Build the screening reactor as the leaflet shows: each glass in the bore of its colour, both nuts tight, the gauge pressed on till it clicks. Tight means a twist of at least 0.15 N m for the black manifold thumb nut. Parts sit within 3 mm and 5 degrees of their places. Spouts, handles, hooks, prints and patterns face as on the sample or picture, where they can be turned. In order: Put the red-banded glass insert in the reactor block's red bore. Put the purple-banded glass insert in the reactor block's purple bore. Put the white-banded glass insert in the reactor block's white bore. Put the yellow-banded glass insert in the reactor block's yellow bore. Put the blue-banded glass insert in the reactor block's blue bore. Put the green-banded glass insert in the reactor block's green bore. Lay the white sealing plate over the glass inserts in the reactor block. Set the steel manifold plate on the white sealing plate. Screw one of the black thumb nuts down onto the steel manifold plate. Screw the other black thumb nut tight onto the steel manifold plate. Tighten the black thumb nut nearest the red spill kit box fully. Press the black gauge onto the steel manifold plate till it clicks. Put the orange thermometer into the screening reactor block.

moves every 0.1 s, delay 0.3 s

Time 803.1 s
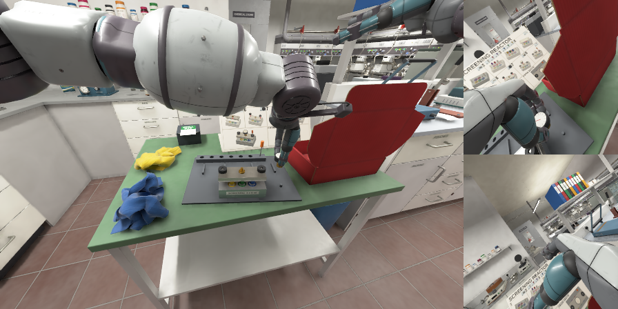C532 R565489361430526566562476575119t521486652i530630654m506630655e648578284 L538569354500600499482499402032t521468653i534416654m509416654e420496306

L483495497500483501500
L483496497499482501500
L484495497499482500500
L484496497500482500500
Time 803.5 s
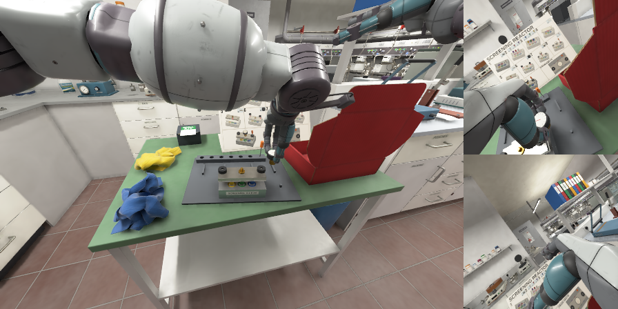C532 R565489361430526566562476575119t521486652i530630654m506630655e647578284 L531565354500600500509500400032t521468653i534416654m509416654e420495306

L483497497500482501500
L483498497499483501500e505491497
L483499497499483501500
L482499497500482501500
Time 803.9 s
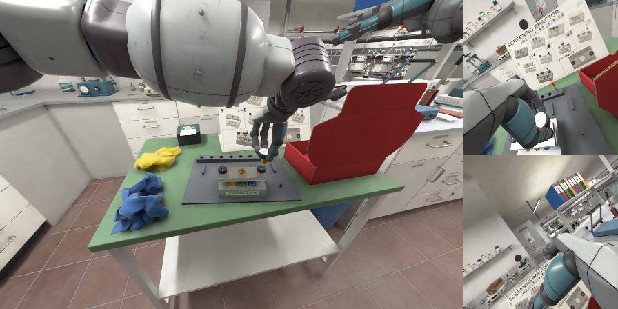C532 R565489361430526566562476575119t521486652i530630654m506630655e648578284 L524563352500600500536500407032t521468653i534416654m509416654e421493305

L482500497500482501500
L483501497499482501500e504490496
L484503497499482501500e505489496
L486505498500484501500e504496499
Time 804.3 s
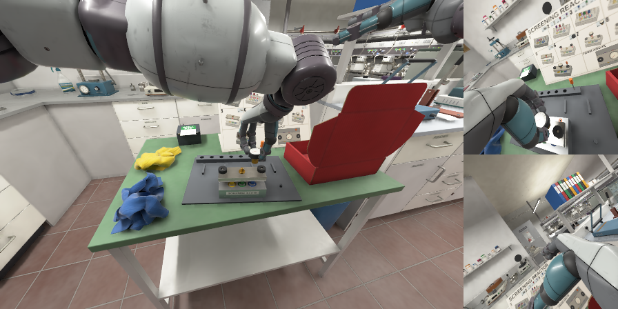C532 R565489361430526566562476575119t521486652i530630654m506630655e648578284 L516562351500600500559500420032t521468653i534416654m509416654e421491304

L489508498500487501500e502503502
L494507499499493500500e502503502
hold
hold
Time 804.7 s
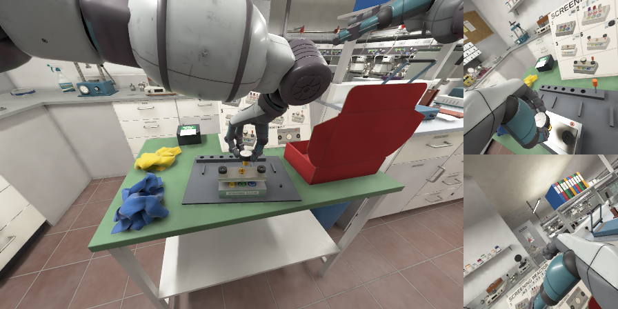C532 R565489361430526566562476575119t521486652i530630654m506630655e648578284 L509563350499600500578500438032t521468653i534416654m509416654e422488303

hold
hold
hold
hold
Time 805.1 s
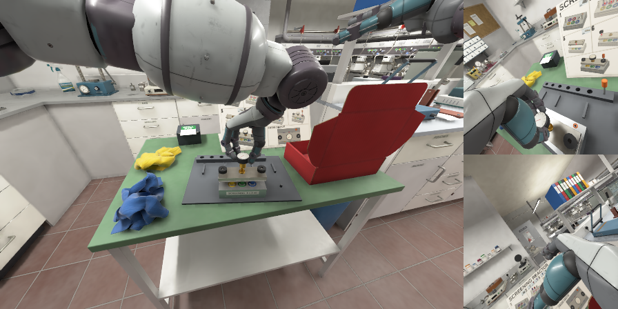C532 R565489361430526566562476575119t521486652i530630654m506630655e648578284 L508565349500600499582500443032t521468653i534416654m509416654e423489303

L500500500
L499502499501500501500
L498504499
L499505500
L500506500
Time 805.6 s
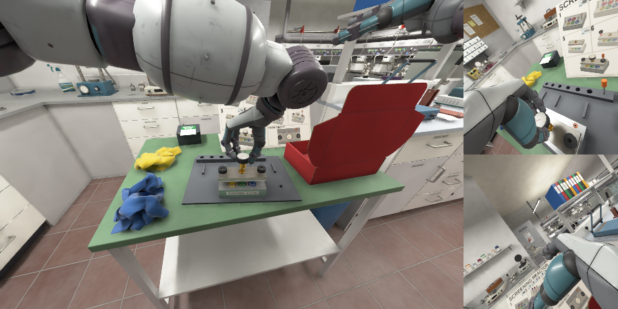C532 R565489361430526566562476575119t521486652i530630654m506630655e648578284 L507565349499600499582500443032t521468653i534416654m509416654e423489303

L500506500
L500505500
L500505500
L500505500
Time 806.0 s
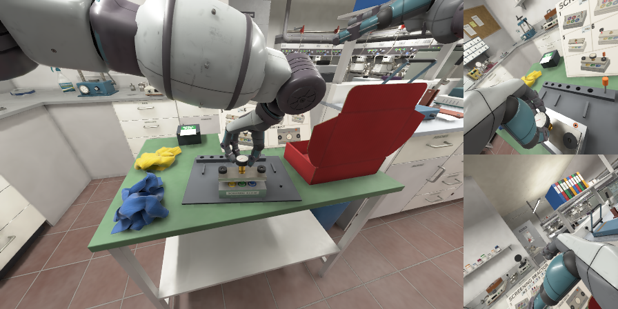C532 R565489361430526566562476575119t521486652i530630654m506630655e648578284 L507568349499600500582501443032t521468653i534416654m509416654e423490304

hold
L500500500
Lt505464487i497519494
hold
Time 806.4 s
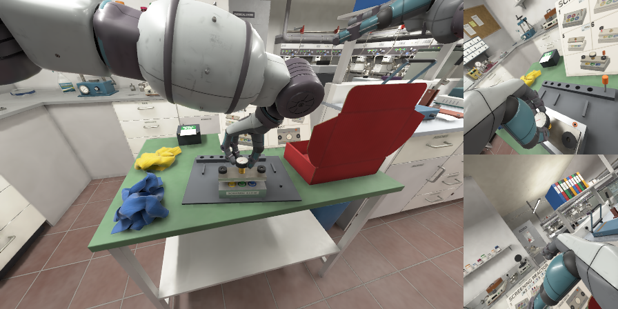C532 R565489361430526566562476575119t521486652i530630654m506630655e648578284 L507569349499600500582501443032t521468653i534416654m509416654e423491304

hold
hold
hold
L500501500
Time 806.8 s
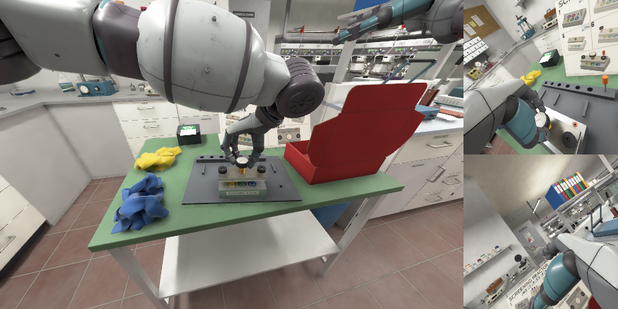C532 R565489361430526566562476575119t521486652i530630654m506630655e648578284 L507569349499600500582501443032t522468653i534416654m508416654e423491304

L500504500
L500506500
L500508500
L500510501
L500512501
L500514501t503464487i498518495
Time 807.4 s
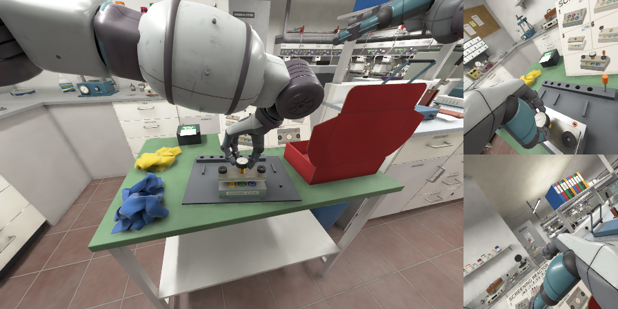C532 R565489361430526566562476575119t521486652i530630654m506630655e648578284 L507570349499600500582501443032t522468653i534416654m508416654e423491305

L500516501
L500519501
L500501502500500500500
L500501502499500500500
hold
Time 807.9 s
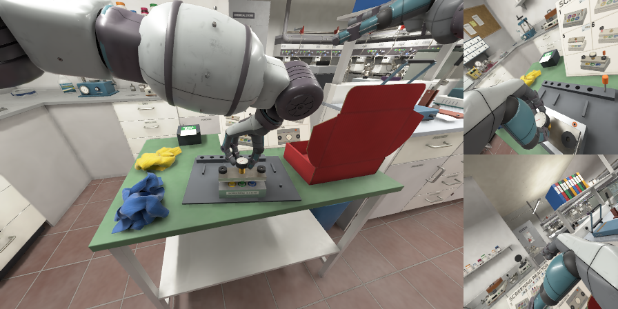C532 R565489361430526566562476575119t521486652i530630654m506630655e648578285 L507570350499600501582502443031t522468652i534416654m508416654e423492305

hold
hold
hold
L500500500499501500500
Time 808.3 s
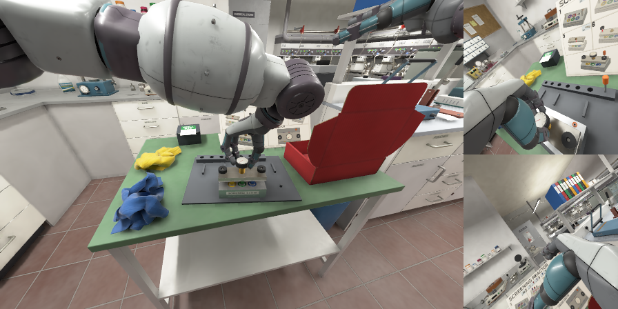C532 R565489361430526566562476575119t521486652i530630654m506630655e648578284 L507570349499600501582501443032t521469653i534417654m508416654e423492305

L500498500
hold
L500498500
hold
hold
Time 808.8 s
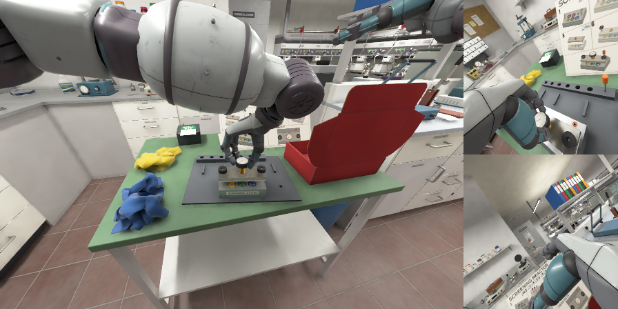C532 R565489361430526566562476575119t521486652i530630654m506630655e648578284 L507570349499600500582501443032t522469653i534416654m508416654e423492305

L500500500
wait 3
Lt503468490i498515496m500516494
Lt501486497i499506499m500507498
Lt500501500i500499500m499500500
Lm500499500
hold
Lt500500499i500499500m500499500
Lt500501500i500498500m500498500
Lt500506500i500494500m500494500
Lt500508501i500492500m500492500
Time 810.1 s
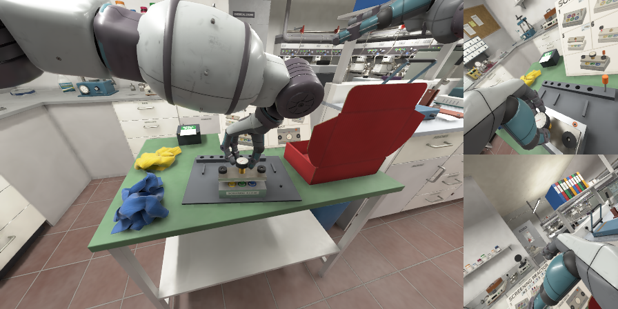C532 R565489361430526566562476575119t521486652i530630654m506630655e648578284 L507570349499600500582501443037t522471653i534414655m508414655e422492305

Lt500505501i500495500m500495500
hold
Lt500499500m501500500
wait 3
L500494500
L500488500
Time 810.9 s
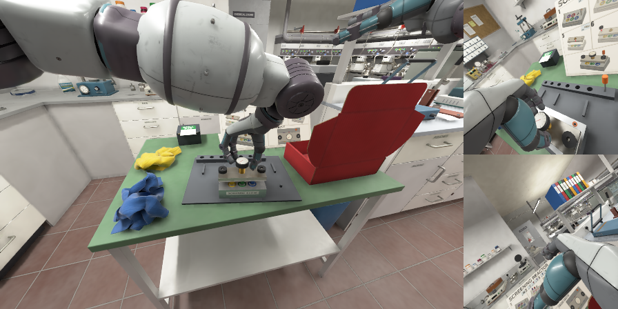C532 R565489361430526566562476575119t521486652i530630654m506630655e648578284 L507570349499600500582501443050t522477653i534407655m509407655e422492305

L500487500
L500489500
hold
hold
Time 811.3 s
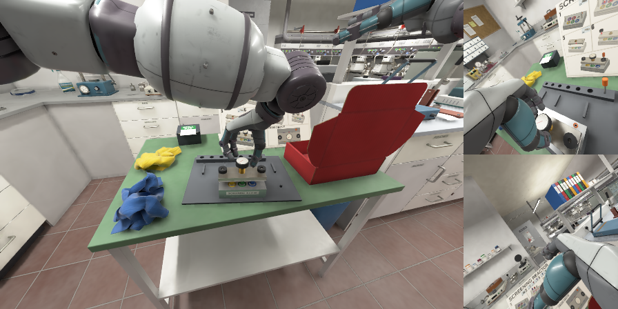C532 R565489361430526566562476575119t521486652i530630654m506630655e648578284 L507567349499600500582501443050t522477653i534407655m509407655e422491304

L500500500
hold
hold
Lt499504501i498495501m499505497
Lt499515502i495483502m498521485
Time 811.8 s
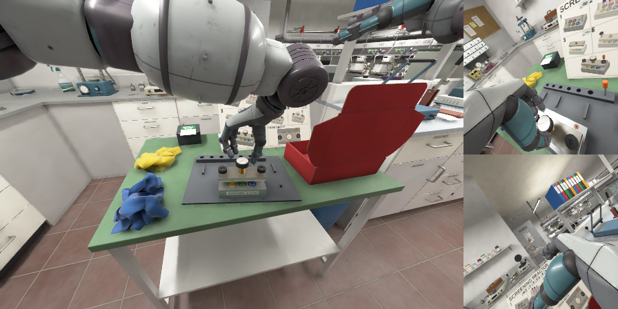C532 R565489361430526566562476575119t521486652i530630654m506630655e648578284 L507564349499600500582501443050t522477653i534407655m509407655e422490303

Lt500526500i492473500m498536461
Lt501528498i492476498m500530451
Lt501521497i493482496m501514459
Lm501503483
Lt500504499m501501493
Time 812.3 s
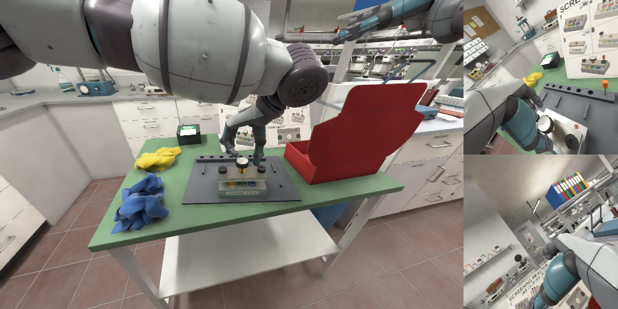C532 R565489361430526566562476575119t521486652i530630654m506630655e648578284 L507564349499600500582501443062t521492655i529389657m507431635e422490303

Lm500500496
hold
hold
L505498509500501501500t500498501i499509502
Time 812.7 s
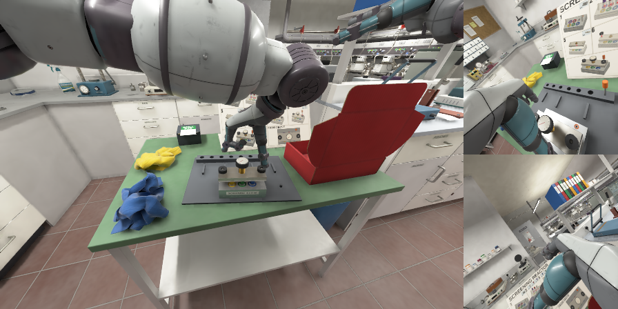C532 R565489361430526566562476575119t521486652i530630654m506630655e648578284 L507564349499600500582501443084t522513652i522371653m508446597e422490304

L510496520499503502500t500495501i499513502
L517497532498504503500t500492501i500514501e525501506
L522499540498506504500t500489501i500511500e533503508
L524500544498507504500t500489501i500510500e537506509
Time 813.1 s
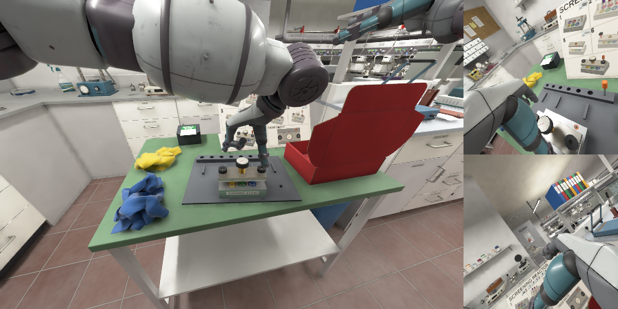C532 R565489361430526566562476575119t521486652i530630654m506630655e648578284 L508564351498600500582501442083t522513652i522373653m508446593e423490304

L524502546498507504500i500510500e536519513
L524504546498507504500t500495499i500510500e533537518
L524507546498506503500t500494499i500510500e535540517
L523510545499506503500t499491499i500511500e537529510
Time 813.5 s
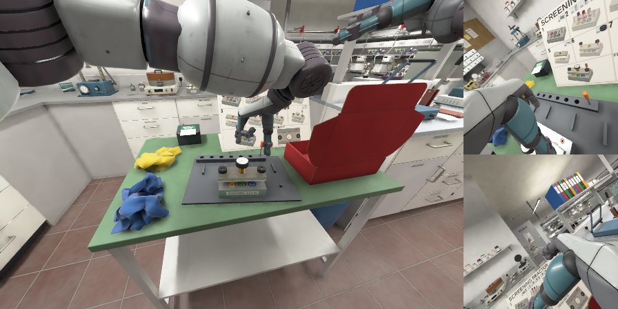C532 R565489361430526566562476575119t521486652i530630654m506630655e648577284 L515563364493600496577503437064t522502655i522389654m508446593e437491307

L522511540500506504500t499490499i500511500e538530508
L516513528500505503500t500490500i501511500
L509515516500504502500t500489500i501511500
L503510508t500489500i501507500
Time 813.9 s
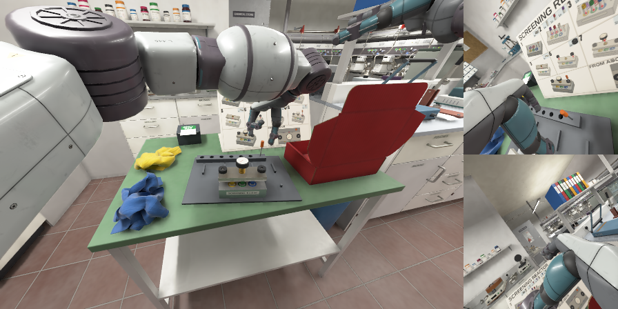C532 R565489361430527566562476575119t521486652i530630654m506630655e648577284 L526565386486599491570503429047t522492653i522404655m508446593e453505313

Lt500489500i500505500
Lt500490500i500504500
Lt500490500
Lt500501500i500501500
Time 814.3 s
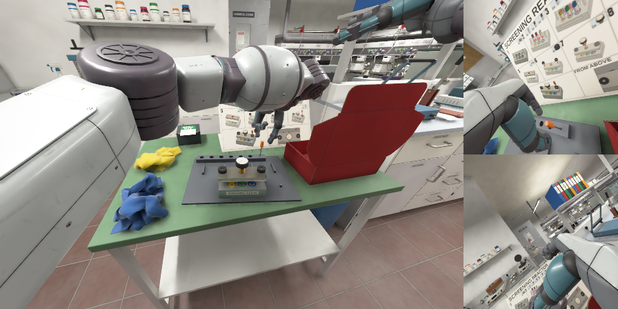C532 R565489361430526566562476575119t521486652i530630654m506630655e648578284 L531570395482598491566505425027t521479653i523417655m508446593e462513315

Lt501493498i502510497m500500498
Lt500499500i500501500m501500500
Lt500496501i500498501m500500501
Lm500500501
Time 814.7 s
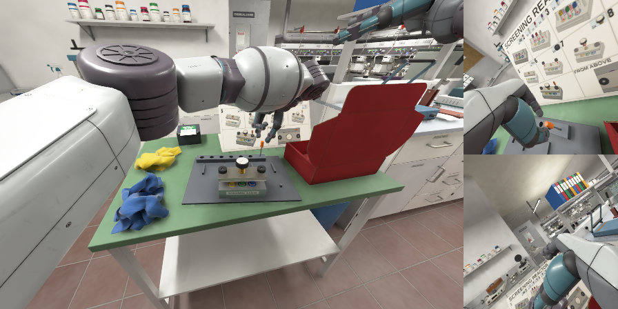C532 R565489361430526566562476575119t521486652i530630654m506630655e648578284 L531570395482598492566505425015t521469653i523420655m508446593e462513315

Lt500497500i500502500
L500501500i500499500
L500506500500500499500
L501511499
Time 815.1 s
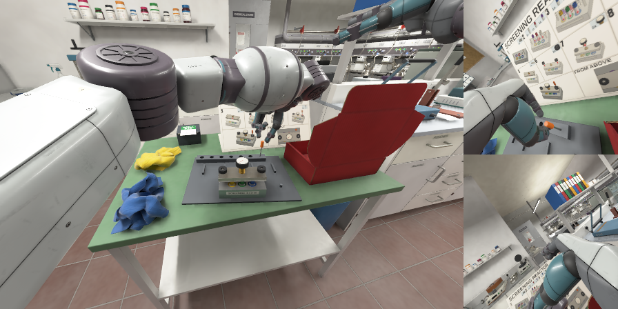C532 R565489361430526566562476575119t521486652i530630654m506630655e648578284 L531570395483598492566505425012t522466654i524421655m508446593e462513315

L501514499
L500512500
L500507500
L500502500
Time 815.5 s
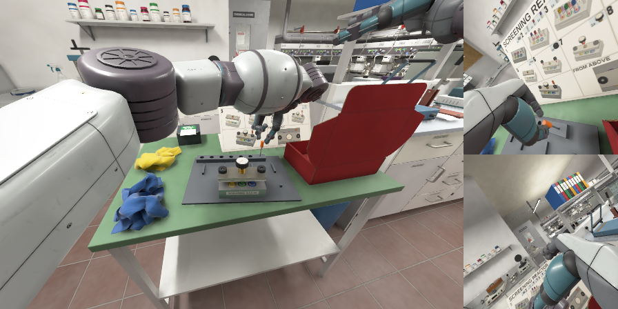C532 R565489361430526566562476575119t521486652i530630654m506630655e648578284 L531573395483598492566505425010t522464653i524421655m508446593e462515315

hold
Lt500499500i500502500
Lt500496500i500505500
Li500505500
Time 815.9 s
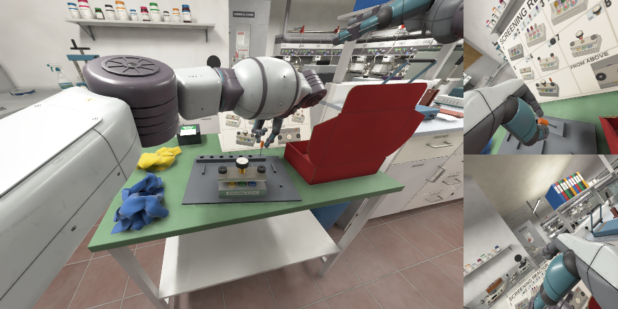C532 R565489361430526566562476575119t521486652i530630654m506630655e648578284 L531576394483598492566505425010t522464653i524421655m508446593e461517316

Lt499496500i500505500
Lt500496500i501505500
Lt500496500i501506500
Lt500500499i500502500
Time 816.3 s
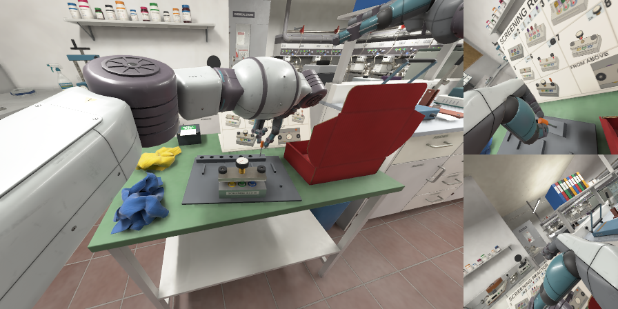C532 R565489361430526566562476575119t521486652i530630654m506630655e648578284 L531576394483598492566505425004t522460653i524425655m508446593e461517316

Lt500496499i500505498m500500499
Lt501491497i502509496m500501496
Lt501488497i502511496
Lm500500496
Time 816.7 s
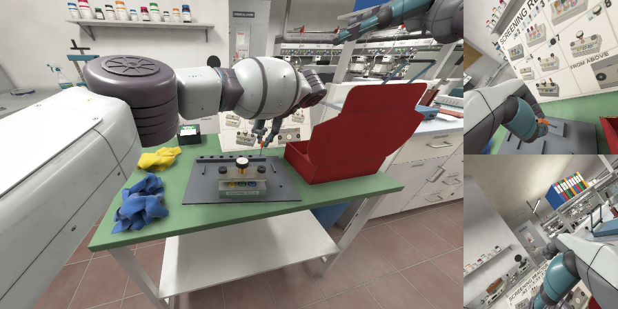C532 R565489361430526566562476575119t521486652i530630654m506630655e648578284 L531576394483598492566505425002t521459653i524428656m508446593e461517316

Lt501489497m500500496
Lm500500496
Lm500500496
hold
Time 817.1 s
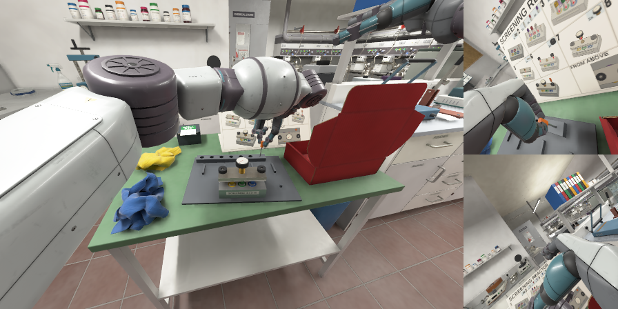C532 R565489361430526566562476575119t521486652i530630654m506630655e648578284 L531576394483598492566505425000t521458653i525429655m509446588e461517316

L500499500m500500496
L500491500
L500483500m500500497
L499476497m500499498
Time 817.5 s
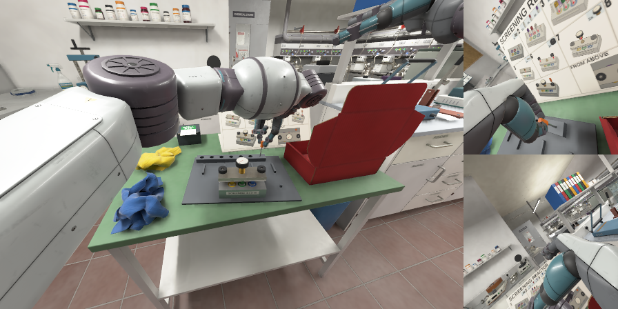C532 R565489361430526566562476575119t521486652i530630654m506630655e648578284 L531576394483598492566505425000t521458653i525429655m509446584e461517316

L497473492500499499500e495481496
L493472481499497499500m500498498e486479495
L489474469499497499500
L486480462499497499500
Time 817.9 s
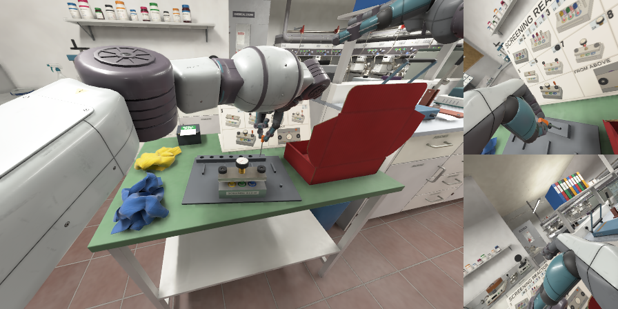C532 R565489361430526566562476575119t521486652i530630654m506630655e648578284 L531568394484598492566505425000t521458653i525429655m509445580e461514315

L487489466
L494496482498499500500
L499500495
hold
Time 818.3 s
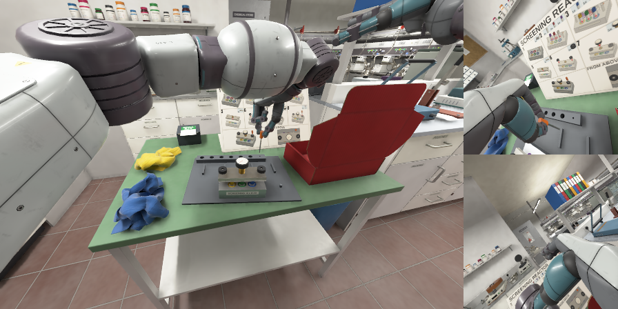C532 R565489361430526566562476575119t521486652i530630654m506630655e648578284 L527559382485599491569504428001t521457653i525429655m509444578e451506314

hold
R508497501
R517495503 L499500499
R525493504 L498500492500499500500
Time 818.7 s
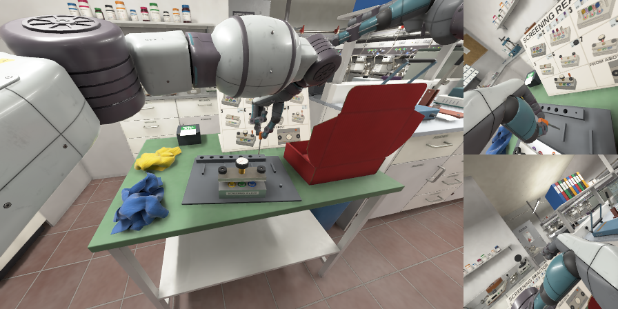C532 R565489361430526566562476575119t521486652i530630654m506630655e647578284 L525558377486598490569503428001t521457653i525429655m509444578e448506313

R530491505e504503493 L495500484e489494498
R532491506e503504494 L491501474499499500500e484482493
R530491506e504502494 L488502468498498499500e483473489
R525492504e504500495 L489505469498497499500e486473489
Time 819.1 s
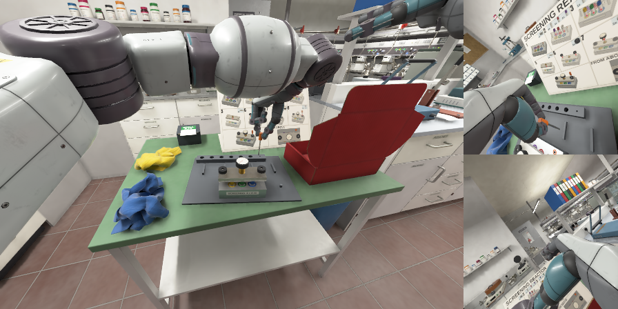C532 R573487362430526566562476575119t521486652i530630654m506630655e649578281 L525558375486598489570502429001t521457653i525429655m509444578e447506313

R519494503 L492510476t502489497e491478490
R510498502 L496514488e498484493
R503500501 L499515497e501495498
L500509500e503501501
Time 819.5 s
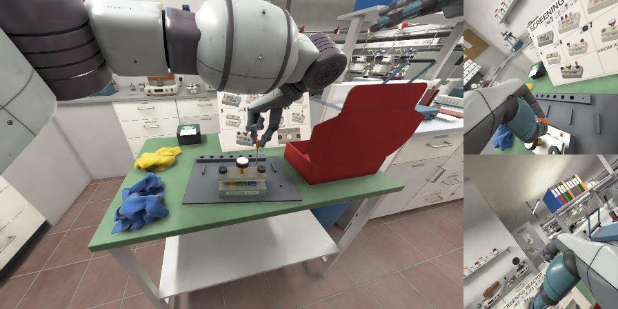C532 R586483365429526566561476575119t521486652i530630654m506630655e651579278 L520560362487598488572501431001t521457653i525429655m509444578e441496310

R500500501
hold
hold
hold
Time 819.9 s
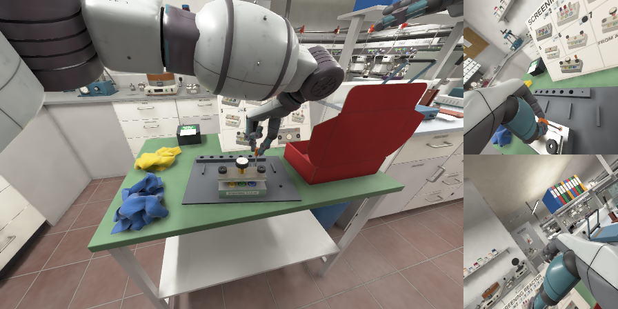C532 R587483365430526566562476575119t521486652i530630654m506630655e651579278 L519565360487598487572501431001t521457653i524429655m509444578e440492308

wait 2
L500502500501500500500
L499504500
L499505500501500500500
L500505500501500500500
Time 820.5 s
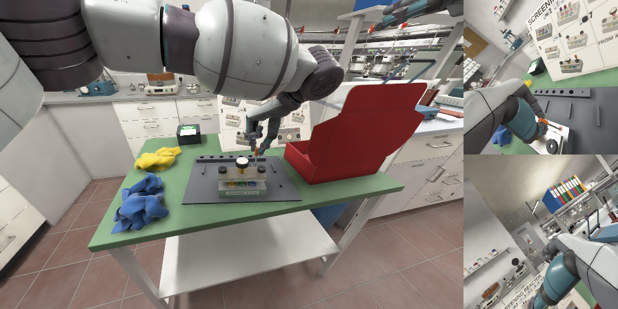C532 R587483365430526566562476575119t521486652i530630654m506630655e651579278 L519565360487598487572501431001t521457653i524429655m509444578e440492308

L500505500
L500506500
L500506500
L500506500
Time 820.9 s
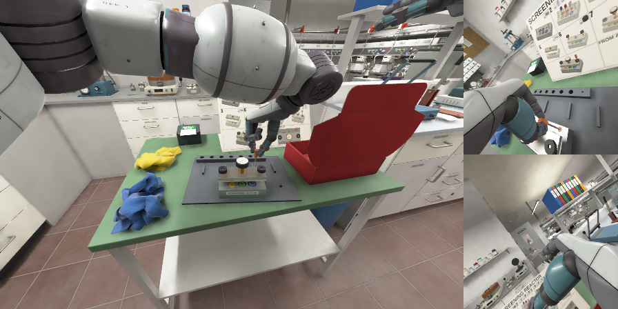C532 R587483365430526566562476575119t521486652i530630654m506630655e651579278 L519567360487599489572502431001t521457653i524429655m509444578e440493308

L500505500
L500506500
L500506500
L500506500
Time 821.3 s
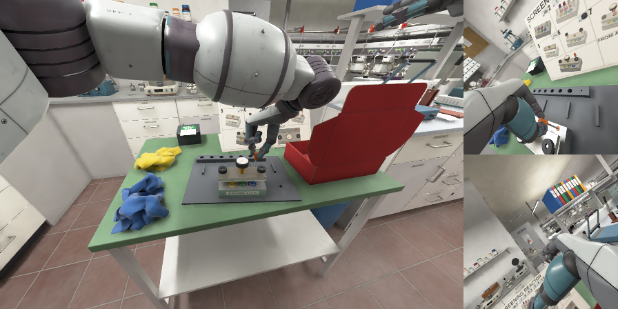C532 R587483365430526566562476575119t521486652i530630654m506630655e651579278 L519569360487599489572502431001t521457653i524429655m509444578e440495309

L500505500
L500505500
L500505500t503491497i501509497
L500504500t501496499i500504499
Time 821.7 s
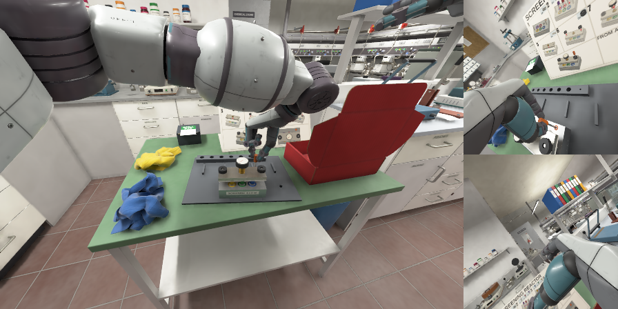C532 R587483365430526566562476575119t521486652i530630654m506630655e651579278 L519572360487599489572502431001t521457653i524429655m509444578e440496310

Lt499500500i500499500
Lt499501500
hold
Lt500501500i500499500
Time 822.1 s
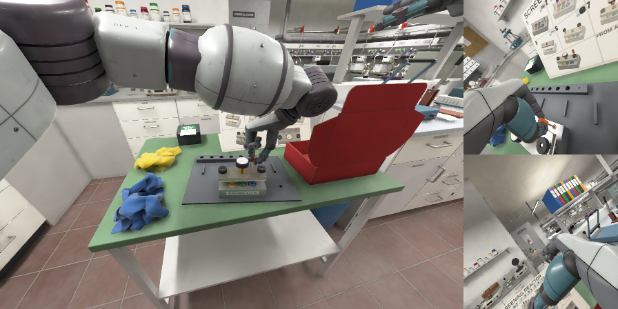C532 R587483365430526566562476575119t521486652i530630654m506630655e651579278 L519574360487599489572502431001t522458653i524429655m509444578e440497310

Lt500502500i500498500
Lt501503500i500497500
Lt500502500m500500502
Li499498500m500501506
Lt500499500i499498500m500502509
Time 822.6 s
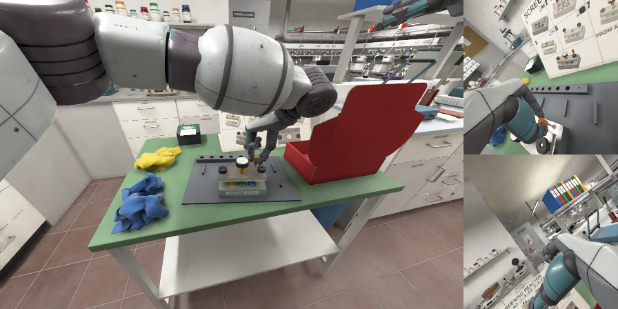C532 R587483365430526566562476575119t521486652i530630654m506630655e651579278 L519574360487599489572502431004t521460653i524426655m509444578e440497310

Lm500501504
Lm500502505
Lm500502505
hold
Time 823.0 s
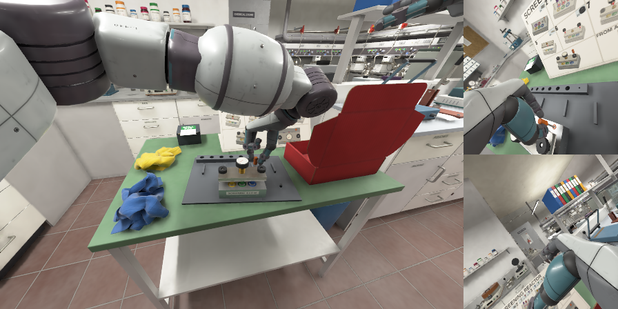C532 R587483365430526566562476575119t521486652i530630654m506630655e651579278 L519574360487599489572502431007t521462653i524423655m509445584e440497310

Lm500500503
L500493500t500501500m500499502e500493497
L500485500e500488495
L500478498m500498501
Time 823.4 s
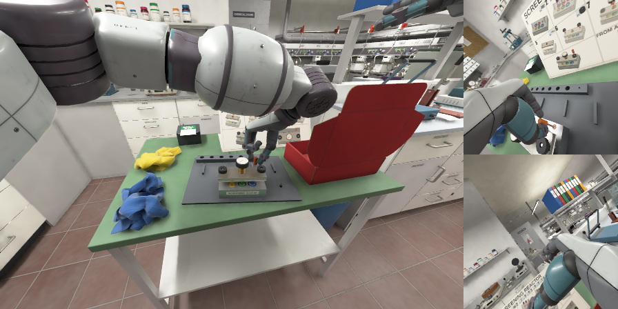C532 R587483365430526566562476575119t521486652i530630654m506630655e651579278 L519574360487599489572502431005t522461653i523423655m509448590e440497310

L499477495m500499501
L498475487
L498472477
L498471471e492480489
